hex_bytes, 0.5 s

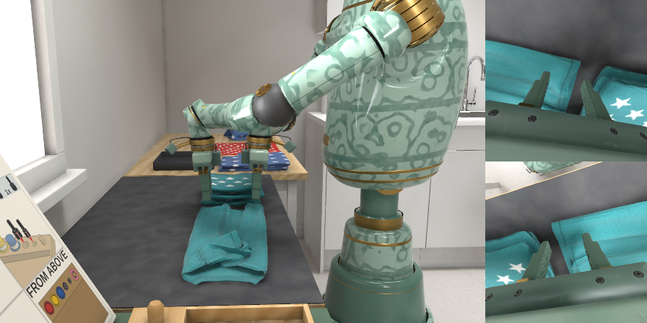R 33 319 1182, -7 100 -1, 0 -1 -100, 51. L -98 322 1178, 7 100 0, 1 0 100, 50. Base. Camera 1180, 0 20 98, 100 1 0

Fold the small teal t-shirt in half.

8227E396E7EB83C8048A681D80E94E8058388018BE800800800
